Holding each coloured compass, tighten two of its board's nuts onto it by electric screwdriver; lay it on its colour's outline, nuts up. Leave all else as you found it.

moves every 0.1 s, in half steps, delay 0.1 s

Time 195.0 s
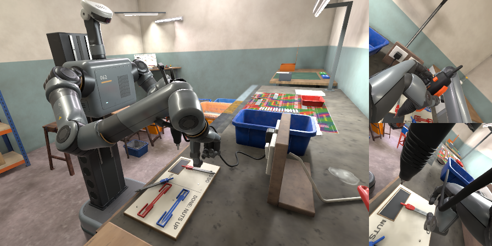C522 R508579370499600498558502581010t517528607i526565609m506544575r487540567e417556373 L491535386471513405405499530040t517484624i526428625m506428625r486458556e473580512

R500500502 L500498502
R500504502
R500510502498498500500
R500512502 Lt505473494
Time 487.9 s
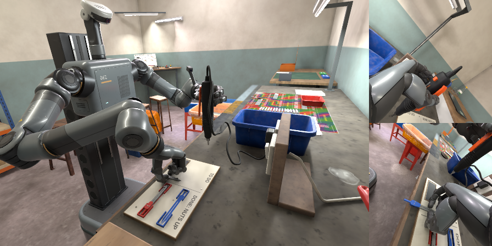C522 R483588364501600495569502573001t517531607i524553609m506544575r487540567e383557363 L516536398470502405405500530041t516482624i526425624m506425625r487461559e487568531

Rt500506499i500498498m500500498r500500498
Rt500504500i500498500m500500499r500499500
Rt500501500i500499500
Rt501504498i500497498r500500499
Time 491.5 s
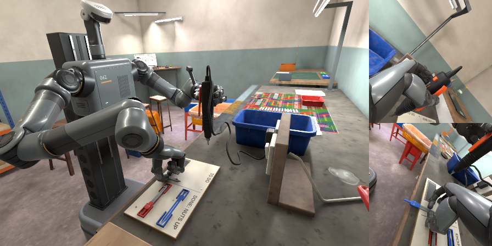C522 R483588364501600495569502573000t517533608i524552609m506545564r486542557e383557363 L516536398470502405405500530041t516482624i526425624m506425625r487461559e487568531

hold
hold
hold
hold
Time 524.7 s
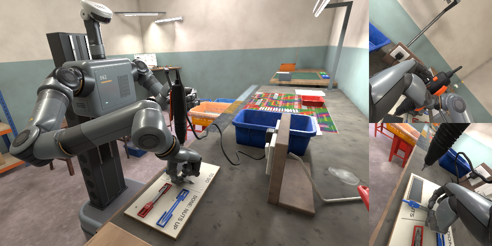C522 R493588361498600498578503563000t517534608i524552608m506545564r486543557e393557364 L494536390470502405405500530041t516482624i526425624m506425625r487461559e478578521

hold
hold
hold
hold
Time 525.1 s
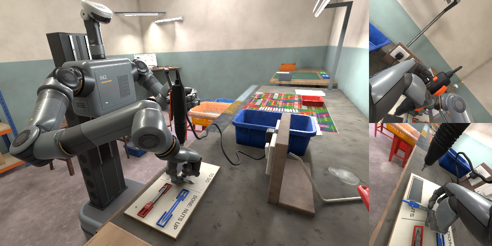C522 R493588361498600498578503563000t517534608i524552608m506545564r486543557e393557364 L494536390470502405405500530041t516482624i526425624m506425625r487461559e478578521

hold
hold
Ri499495498
hold
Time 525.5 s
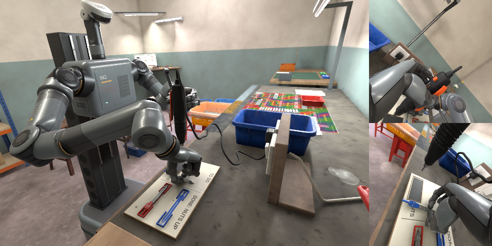C522 R493588361498600498578503563000t517534608i524552608m506545564r486543557e393557364 L494536390470502405405500530041t516482624i526425624m506425625r487461559e478578521

hold
hold
hold
hold
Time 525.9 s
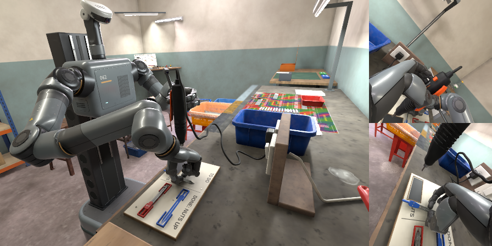C522 R493588361498600498578503563000t517534608i524552609m506545564r486543557e393557364 L494536390470502405405500530041t516482624i526425624m506425625r487461559e478578521

hold
hold
hold
hold
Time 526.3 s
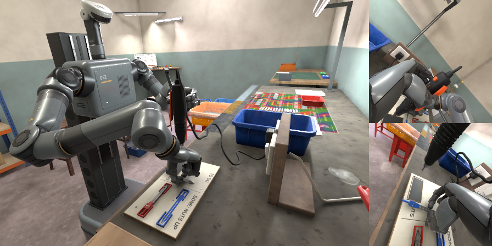C522 R493588361498600498578503563000t517534608i524552609m506545564r486543557e393557364 L494536390470502405405500530041t516482624i526425624m506425625r487461559e478578521

hold
hold
hold
hold
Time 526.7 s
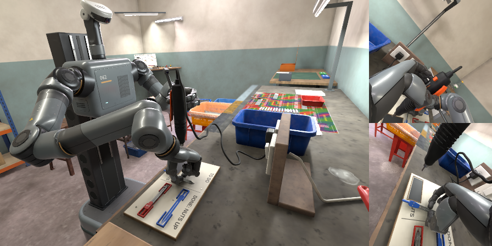C522 R493588361498600498578503563000t517534608i524552609m506545564r486543557e393557364 L494536390470502405405500530041t516482624i526425624m506425625r487461559e478578521

hold
hold
hold
hold
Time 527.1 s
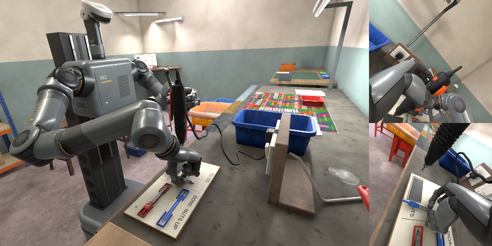C522 R493588361498600498578503563000t517534608i524552609m506545564r486543557e393557364 L494536390470502405405500530041t516482624i526425624m506425625r487461559e478578521

hold
Rt502509495i500496499
hold
hold
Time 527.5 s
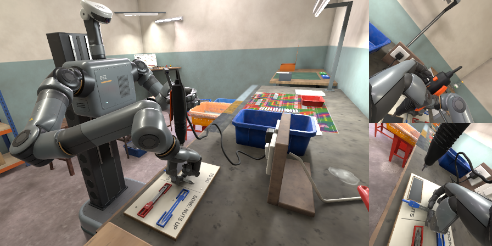C522 R493588361498600498578503563000t517534608i524552609m506545564r486543557e393557364 L494536390470502405405500530041t516482624i526425624m506425625r487461559e478578521

hold
hold
hold
hold
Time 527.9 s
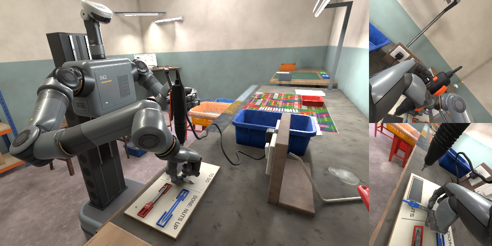C522 R493588361498600498578503563000t517534608i524552609m506545564r486543557e393557364 L494536390470502405405500530041t516482624i526425624m506425625r487461559e478578521

hold
hold
hold
hold
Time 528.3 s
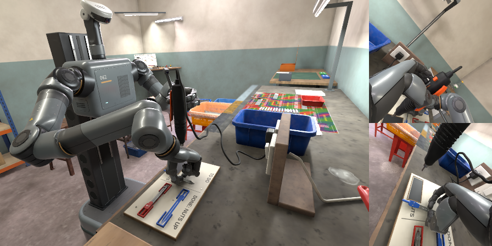C522 R493588361498600498578503563000t517534608i524552609m506545564r486543557e393557364 L494536390470502405405500530041t516482624i526425624m506425625r487461559e478578521

hold
hold
hold
hold
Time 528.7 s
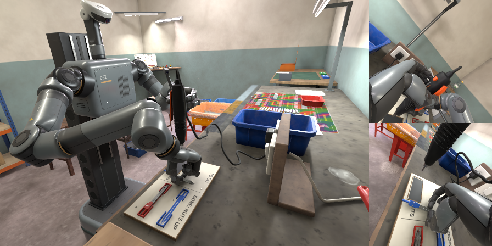C522 R493588361498600498578503563000t517534608i524552609m506545564r486543557e393557364 L494536390470502405405500530041t516482624i526425624m506425625r487461559e478578521

hold
R500494500
R500488500500502500500
R502488498500508498500
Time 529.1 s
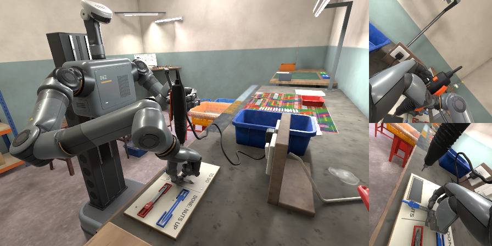C522 R493588361498600498578503563000t517534608i524552609m506545564r486543557e393556364 L494536390470502405405500530041t516482624i526425624m506425625r487461559e478578521

R504492496500516498500
R507496495500522500500
R509498493500526500500t502510494
R511500493500528500500
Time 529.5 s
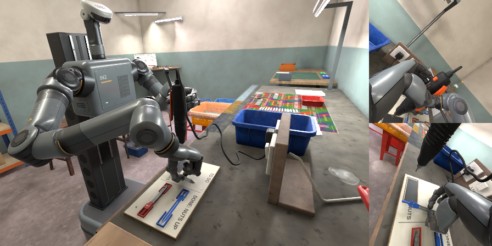C522 R495586360498600498585503552000t517534608i524552609m506545564r486543557e392556364 L494536390470502405405500530041t516482624i526425624m506425625r487461559e478578521

R511498493500528500500
R510498495500528500500
R508498495500528500500
R509500493500528500500
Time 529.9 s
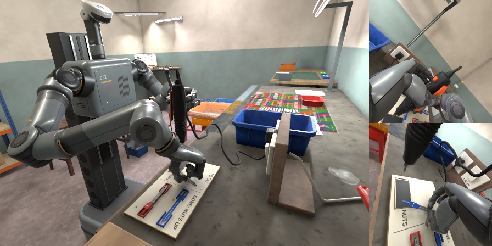C522 R497586358498600499595503530000t517534608i524552609m506545564r486543557e391558364 L494536390470502405405500530041t516482624i526425624m506425625r487461559e478578521

R509500493500528500500
R511498493500528498500
R511498493500528498500
R508500495500524500500
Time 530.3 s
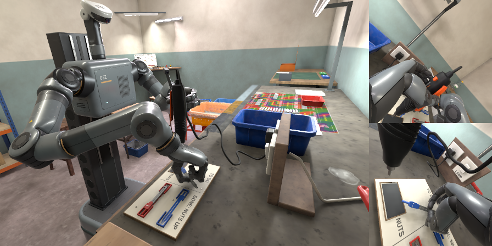C522 R500586356498600499600502510000t517534608i524552609m506545564r486543557e391559365 L494536390470502405405500530041t516482624i526425624m506425625r487461559e478578521

R504502496500516500500
R502508498500510500500
R500512500
R500508500
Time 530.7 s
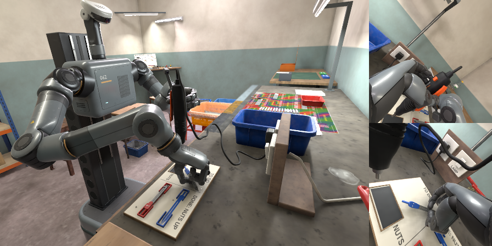C522 R500588356498600500600502501000t517534608i524552609m506545564r486543557e391560366 L494536390470502405405500530041t516482624i526425624m506425625r487461559e478578521

hold
hold
hold
hold
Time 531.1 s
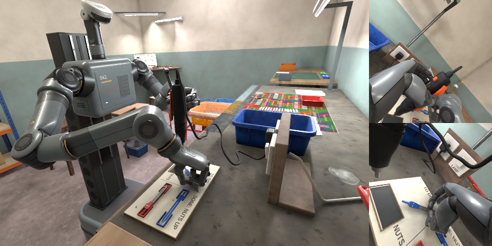C522 R500588356498600500600502501000t517534608i524552609m506545564r486543557e391560366 L494536390470502405405500530041t516482624i526425624m506425625r487461559e478578521

hold
hold
hold
hold
